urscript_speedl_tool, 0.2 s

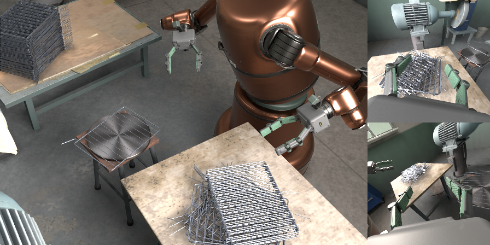R 35 1070 1365, 0 25 -97, -98 17 5, 104. L 318 1017 934, -85 40 -34, -25 28 93, 105. Camera 1785, 2 71 70, 100 -3 0

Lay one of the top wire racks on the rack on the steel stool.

speedl(in_tool([0.057, -0.042, 0.225, 0.06, -0.29, -0.15]), a=5) # right
rq_move(78) # right
speedl(in_tool([-0.056, -0.114, 0.018, -0.11, -0.40, -0.07]), a=5) # left
rq_move(78) # left
